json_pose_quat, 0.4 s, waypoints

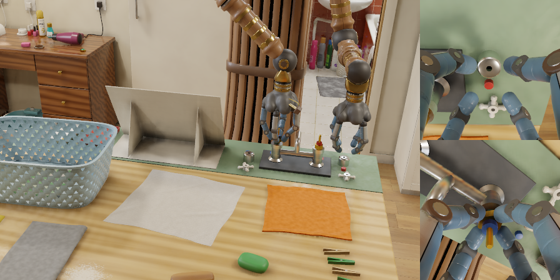R 519 192 107, 1 0 -100, -5 -100 0, 25, tips 0 -22 179, 20 0 178, 0 23 179, -21 0 178. L 445 434 78, 0 0 -100, -79 61 0, 53, tips 0 37 178, 36 0 178, 0 -36 179, -37 0 179. Base. Camera 2168 461 899, -85 -27 -44, -32 95 2
{"right": {"position": [0.519, 0.192, 0.107], "rotation": [0.001, -1.000, 0.027, -0.007], "gripper": 0.025, "thumb": [0.000, -0.022, 0.179], "index": [0.020, 0.000, 0.178], "middle": [0.000, 0.023, 0.179], "ring": [-0.021, 0.000, 0.178]}, "left": {"position": [0.445, 0.434, 0.078], "rotation": [0.002, 0.440, -0.898, 0.001], "gripper": 0.053, "thumb": [0.000, 0.037, 0.178], "index": [0.036, 0.000, 0.178], "middle": [0.000, -0.036, 0.179], "ring": [-0.037, 0.000, 0.179]}, "base": [0.000, 0.000, 0.000]}

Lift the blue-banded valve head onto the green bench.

{"right": {"position": [0.520, 0.192, 0.112], "rotation": [-0.002, -0.999, 0.045, -0.001], "gripper": 0.010, "thumb": [0.000, -0.001, 0.168], "index": [-0.005, -0.004, 0.162], "middle": [-0.003, -0.004, 0.164], "ring": [0.004, 0.003, 0.163]}, "left": {"position": [0.445, 0.433, 0.079], "gripper": 0.054, "index": [0.037, 0.000, 0.178], "middle": [0.000, -0.037, 0.179]}}
